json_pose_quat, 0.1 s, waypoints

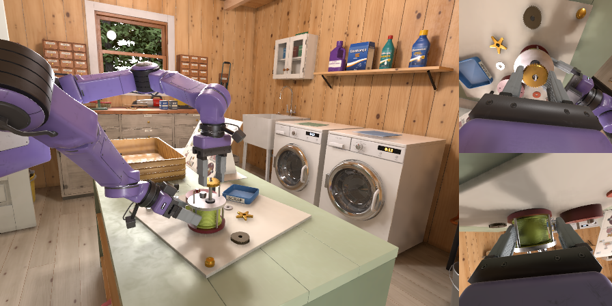R 492 203 51, 66 49 -56, -60 80 0, 80. L 554 208 155, 0 -1 -100, -70 -71 0, 48. Base. Camera 651 -466 394, -7 97 -23, 100 8 4
{"right": {"position": [0.492, 0.203, 0.051], "rotation": [0.444, -0.279, 0.839, 0.147], "gripper": 0.080}, "left": {"position": [0.554, 0.208, 0.155], "rotation": [0.003, 0.924, -0.381, 0.002], "gripper": 0.048}, "base": [0.000, 0.000, 0.000]}

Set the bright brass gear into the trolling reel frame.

{"right": {"position": [0.492, 0.203, 0.052], "rotation": [0.444, -0.278, 0.839, 0.147], "gripper": 0.070}, "left": {"position": [0.554, 0.208, 0.112], "rotation": [0.002, 0.924, -0.383, 0.002], "gripper": 0.038}, "base": [0.000, 0.000, 0.001]}
